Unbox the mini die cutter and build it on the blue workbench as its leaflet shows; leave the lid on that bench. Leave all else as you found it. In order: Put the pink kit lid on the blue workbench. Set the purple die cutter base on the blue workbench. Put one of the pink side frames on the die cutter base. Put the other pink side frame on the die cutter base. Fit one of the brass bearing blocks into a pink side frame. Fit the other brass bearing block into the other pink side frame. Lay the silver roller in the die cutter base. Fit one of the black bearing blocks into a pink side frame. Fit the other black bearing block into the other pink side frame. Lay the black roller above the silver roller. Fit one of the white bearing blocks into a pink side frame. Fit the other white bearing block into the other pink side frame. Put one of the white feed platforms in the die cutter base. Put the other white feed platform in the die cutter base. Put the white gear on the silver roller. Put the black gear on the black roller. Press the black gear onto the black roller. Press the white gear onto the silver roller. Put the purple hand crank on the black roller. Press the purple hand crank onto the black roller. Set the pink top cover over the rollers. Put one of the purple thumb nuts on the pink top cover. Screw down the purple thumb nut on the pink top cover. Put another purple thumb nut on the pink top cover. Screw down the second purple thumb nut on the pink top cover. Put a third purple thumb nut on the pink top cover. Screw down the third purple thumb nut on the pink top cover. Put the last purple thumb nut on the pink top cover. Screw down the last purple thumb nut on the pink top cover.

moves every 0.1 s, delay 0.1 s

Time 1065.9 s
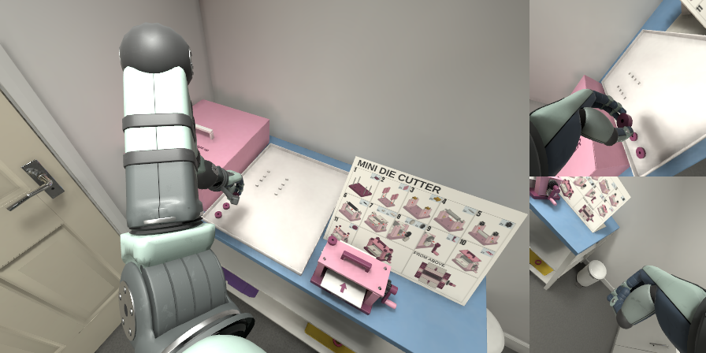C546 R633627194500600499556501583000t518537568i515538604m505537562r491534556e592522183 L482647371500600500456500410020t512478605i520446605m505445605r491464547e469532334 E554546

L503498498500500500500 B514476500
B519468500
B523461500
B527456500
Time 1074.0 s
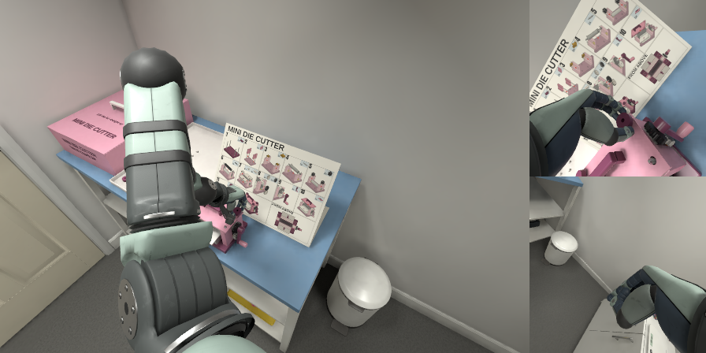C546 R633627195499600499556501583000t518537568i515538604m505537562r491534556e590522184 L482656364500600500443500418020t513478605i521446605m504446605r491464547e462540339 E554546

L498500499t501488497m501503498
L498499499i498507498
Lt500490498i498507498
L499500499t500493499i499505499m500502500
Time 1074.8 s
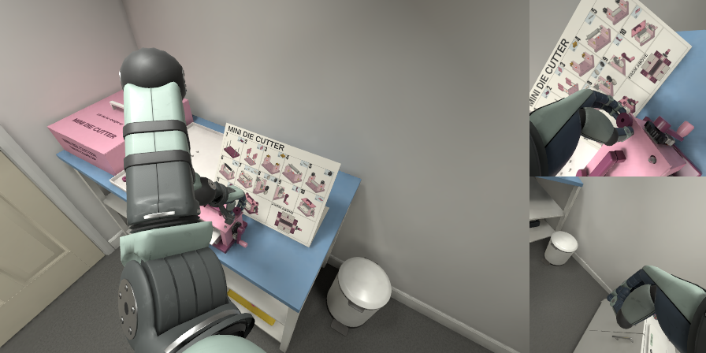C546 R633627195499600499556501583000t518537568i515538604m505537562r491534556e590522184 L482656364500600500443500418020t513478605i520445605m505445605r491464547e462541340 E554546

L497500499t501489497i499507498
L497500500
hold
L499501499
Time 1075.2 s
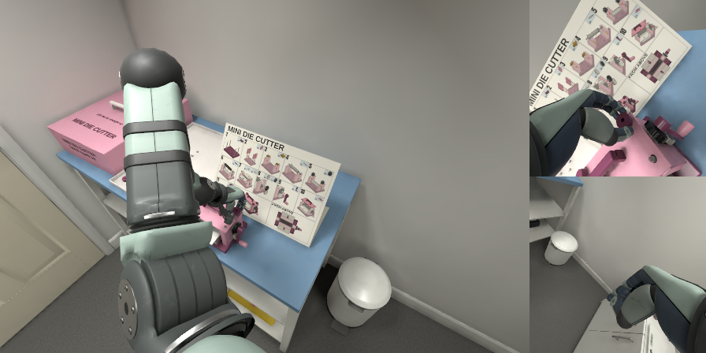C546 R633627194499600499556501583000t518537568i515538604m505537562r491534556e590522184 L482656364500600500443500418020t513478604i521446605m505446604r491464547e462540339 E554546

Li498507498
L499502499
L498501500
L498499501
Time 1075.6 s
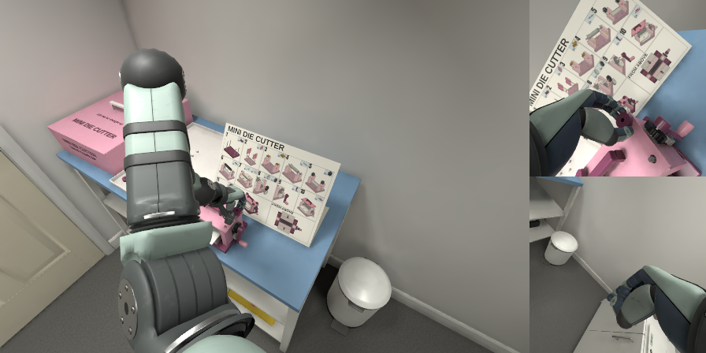C546 R633627195499600499556501583000t518537568i515538604m505537562r491534556e590522184 L482656364500600500443500418020t513478604i520445605m505446604r491464547e462541340 E554546

L499500500
Lt500490498m500503499
L500501499t500493499i499505499m500502500
L499501499
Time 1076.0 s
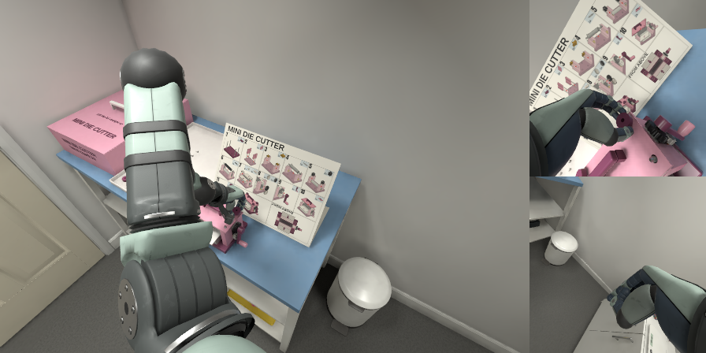C546 R633627194499600499556501583000t518537568i515538604m505537562r491534556e590522183 L482656364499600500443500418020t512478604i520445605m505445605r491464547e462541339 E554546

L499501499
hold
L499501499
hold
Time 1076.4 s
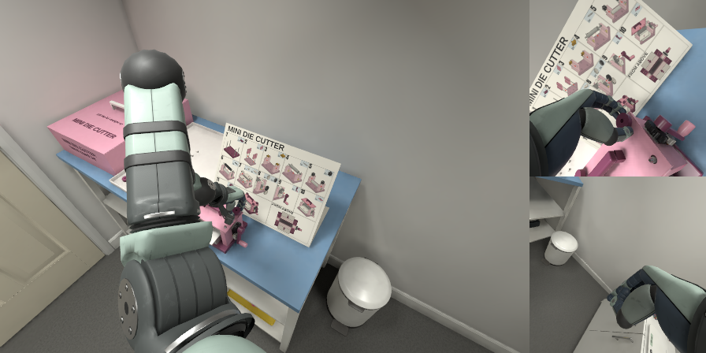C546 R633627194499600499556501583000t518537568i515538604m505537562r491534556e590522183 L482657364500600500443500418021t512478605i520445605m505444606r491464547e462541339 E554546

L500501499
hold
L499501498
L499502499t502492498i499507498m500505498
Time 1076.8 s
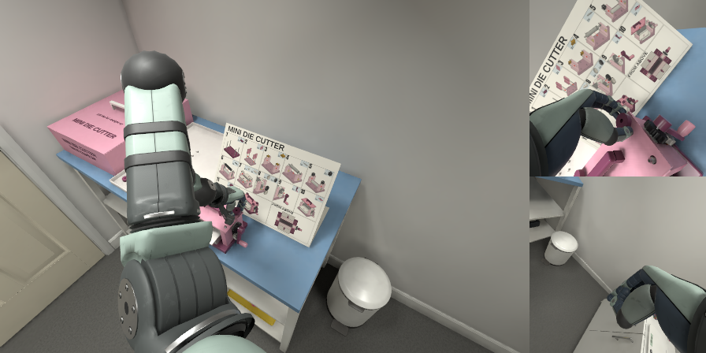C546 R633627194499600499556501583000t518537568i515538604m505537562r491534556e590522184 L482657364500600500443500418020t512477605i520445605m505444606r491464547e462542340 E554546

L499502499499500500500t502491498m500506498
Lt502490498
hold
hold
L499501499
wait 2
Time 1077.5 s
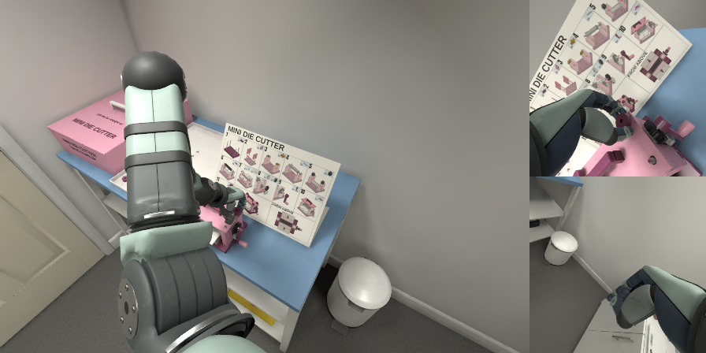C546 R633627194499600499556501583000t518537568i515538604m505537562r491534556e590522184 L482657365500600499443499418020t512478605i520446605m505445605r491464547e462542340 E554546

L499500499
hold
L499499499
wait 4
Lt501491498
Lt501493498i499505498m499504498
L500499499
hold
L499498499i500505499m500503499
hold
hold
L499499499500520500500t501490498i499506498m500505498
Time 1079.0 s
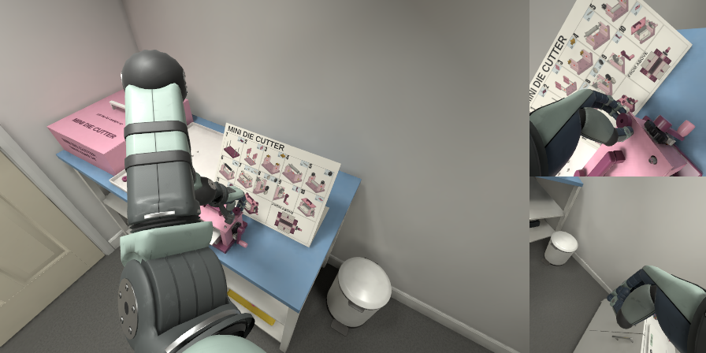C546 R633627194499600499556501583000t518537568i515538604m505537562r491534556e590522183 L482657364499600499443499418020t512478604i521445605m505444605r491464547e462541339 E554546

L499500499500540499500t501491498
L499500499500548499500t501492498m500504498
L499499499500549499500i499505499
L499499499500550500500t500492498
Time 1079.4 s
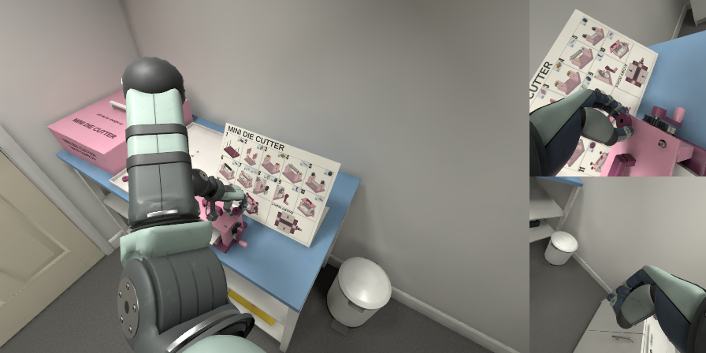C546 R633627194500600499556501583000t518537568i515538604m505537562r491534556e590522183 L482657365500600499408499461020t513478604i520445605m505445605r491464547e461546342 E554546

L499499498500551500500i499506499
L499499498500551500500
L499499499499551500500t499491498i499507498
L498499499499552500500
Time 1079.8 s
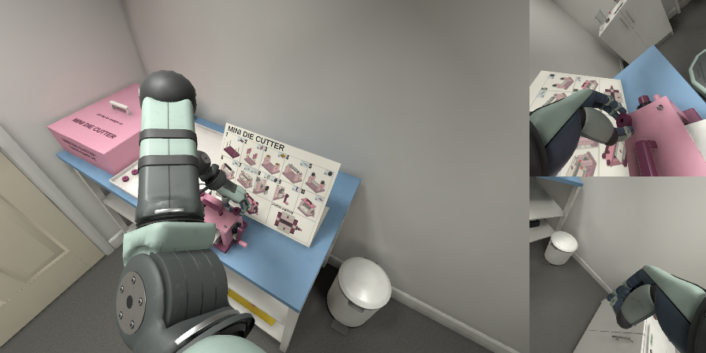C546 R633627194499600499556501583000t518537568i515538604m505537562r491534556e590522183 L482658365500600499406500535020t513478604i520445605m505445605r491464547e466553345 E554546

L498499499500552500500m500505499
L499498500500551500500t500490498i498508498m500506498
L499498500500551500500t501490498
L499498500500551500500
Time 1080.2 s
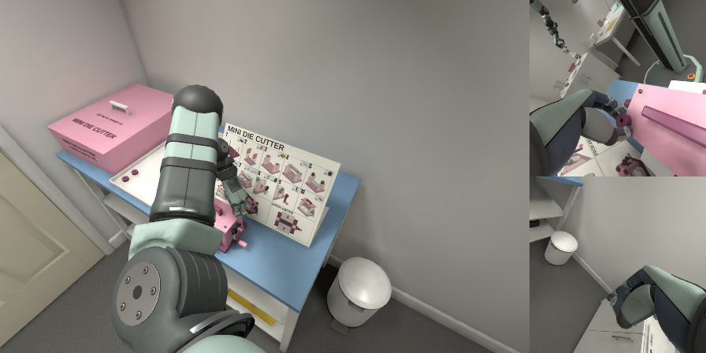C546 R632627194499600499556501583000t518537568i515538604m505537562r491534556e590522183 L481658365500600499457501590020t512477604i520445606m505444605r491464547e479560348 E554546

L500498500500551500500i499509497
L500498501500550501500
L500497501500548501500t500493498i499507498m500505498e564512480
L501497501500544500500t500498499i499502499m500502499
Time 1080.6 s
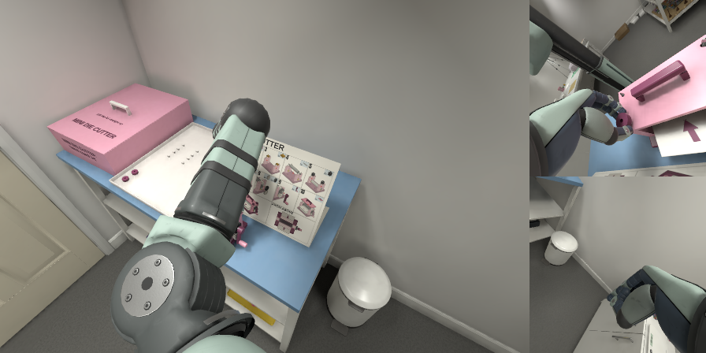C546 R632627194500600499556501583000t518537568i515538604m505537562r491534556e589522183 L481658365500600499531502595020t512476604i520445605m504444606r491464547e505566343 E554546

L501497501500539500500t500501500i500499500m500499500
L501497501501526500500
L500497501501513500500t500501500i499500500
Lt500502500i499500500m500499500
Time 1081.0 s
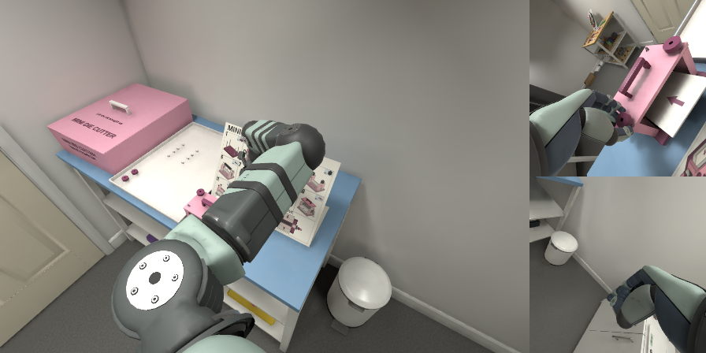C546 R632627194499600499556501583000t518537568i515538604m505537562r491534556e589522184 L481657365499600498572502570023t512477604i520441606m504442606r491464547e521572334 E554546

Lt500504500i499499500m500497500
Lt500506500i500495499m500494499r500501502
Lm501494499r500502505
Lm501497499r500502506
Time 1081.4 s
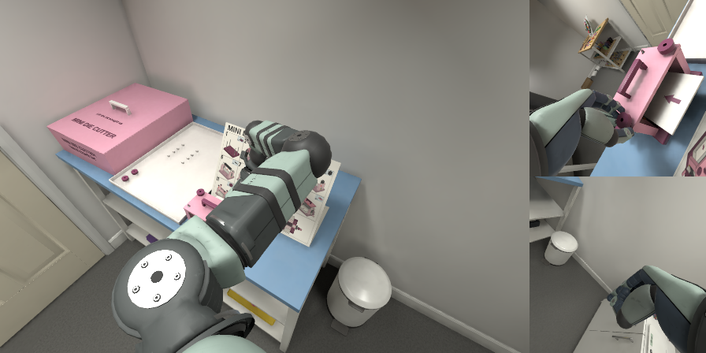C546 R632627194499600499556501583000t518537568i515538604m505537562r491534556e589522183 L481657365499600498573502568031t512482604i519438605m504438605r491464548e522573333 E554546

Li501500500m501500500r500501505
Lr500500504
L498499499i500501500
Lm500501500
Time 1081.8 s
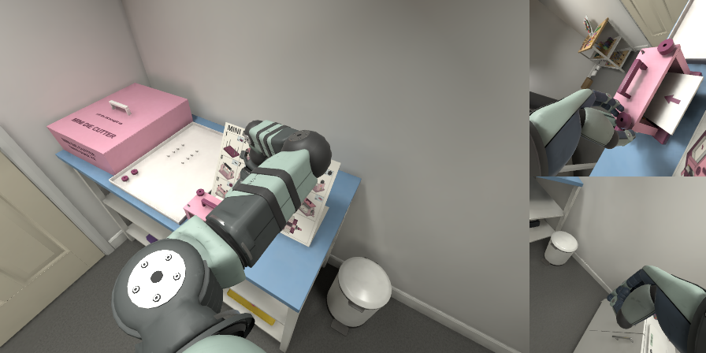C546 R632627194499600499556501583000t518537568i515538604m505537562r491534556e589522183 L481657365499600499573502569034t512484604i520437605m505437605r491466554e522573333 E554546

hold
hold
L499499498500486500500
L498500497500471500500
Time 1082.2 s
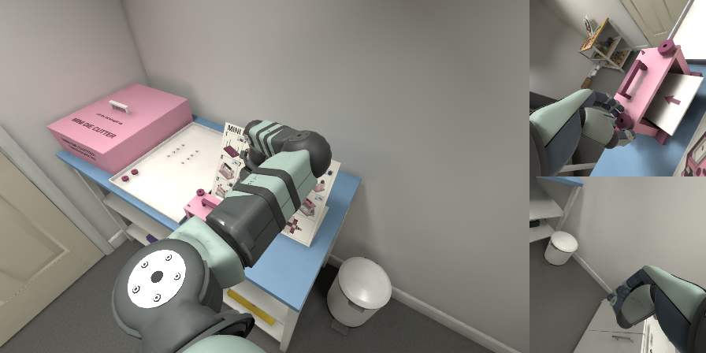C546 R632627194499600499556501583000t518537568i515538604m505537562r491534556e589522184 L481657365499600498567502574034t512484604i520437605m505437605r491466555e519571336 E554546

L496500498501461500500
L496501498501455500500e436477526
L497501498500451499500
L499500498500449499500
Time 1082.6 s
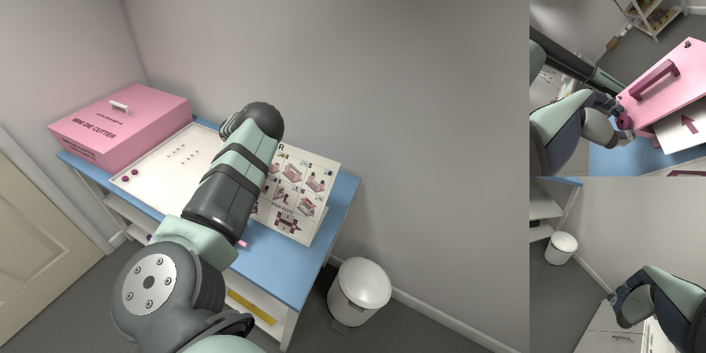C546 R632627194500600499556501583000t518537568i515538604m505537562r491534556e590522183 L481657364500600499509501600034t512484604i520437605m505437605r491466555e493563346 E554546

L499500498500448500500
L500500498500447501500
L500500498500448501500
L500499498501448500500
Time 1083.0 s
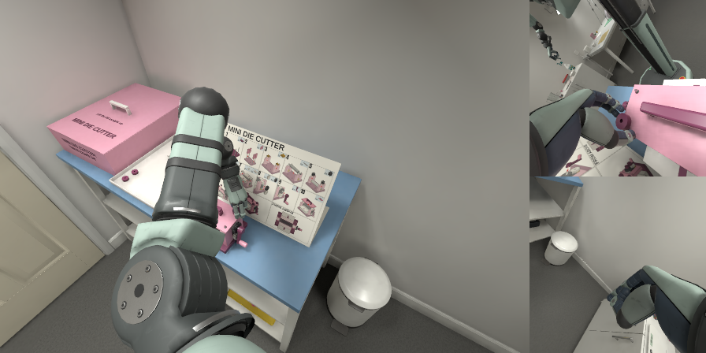C546 R633627194499600499556501583000t518537568i515538604m505537562r491534556e590522183 L481657364499600498436501577034t512484604i520437605m505437605r491466555e472558347 E554546

L499499498501448500500
L499499499501448500500
L499500499500448500500
L500500499500449500500t500499500i500501500m500501500
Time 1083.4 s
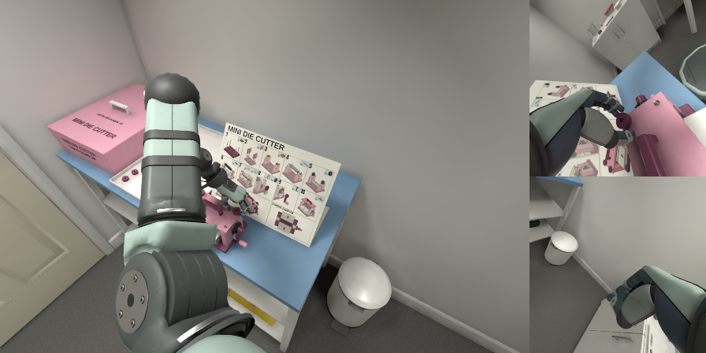C546 R633627194500600499556501583000t518537568i515538604m505537562r491534556e590522183 L482657365500600498400500509034t512484604i520437605m505437605r491466555e463550344 E554546

L500499500501449501500t500495500i500504500m500505500
L500499500501450501500
L500499500501451500500i500504500m500505500
L499499500501454500500t500496500i500504500m500505500e501488495
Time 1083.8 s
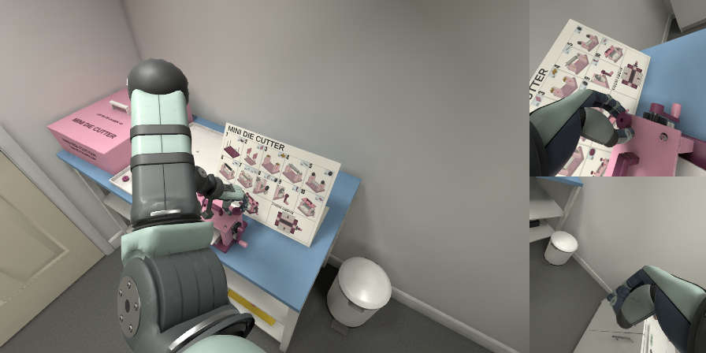C546 R633627194499600499556501583000t518537568i515538604m505537562r491534556e590522184 L482657365500600499421499439025t512479604i520441605m505442605r491466555e462544341 E554546

L499499500501469500500t500496500i500504500m500505500
Lt500496500i500504500m500505500
L499500500500515500500t501499500i500499500m500501500
L499500500500537500500t502494498i500502499m500503498r500500499
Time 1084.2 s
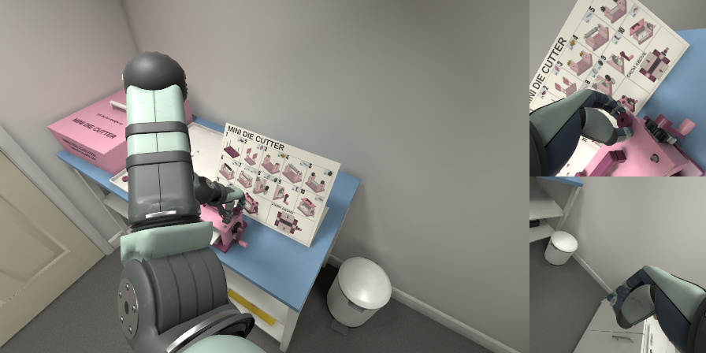C546 R633627194499600499556501583000t518537568i515538604m505537562r491534556e590522184 L481657365500600499433499425022t512478605i520444605m505445606r491466555e462543340 E554546

L499500499500547500500t502488497i499504499m500504498r500500497
L499499498500549500500t500487497i499506499m500505498
L499499498500550500500i499507499
L500499498499551500500i499508498m500506498r500500498
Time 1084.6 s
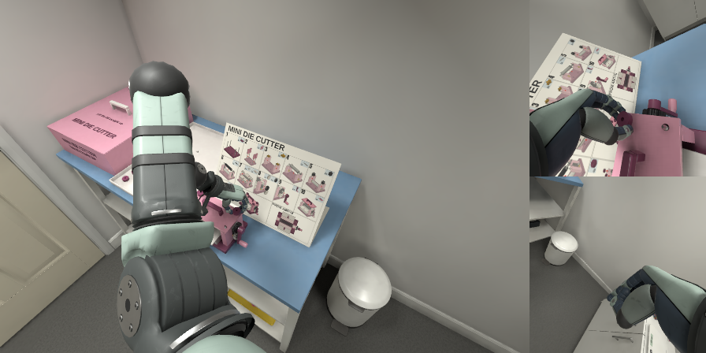C546 R633627194499600499556501583000t518537568i515538604m505537562r491534556e590522183 L482658365500600500401500488019t513475604i520443605m505445605r491466553e463548342 E554546

L499499497499551500500r500500498
L499499497499552500500r500500498
L498498497499552500500
L498498498500551500500r500499498
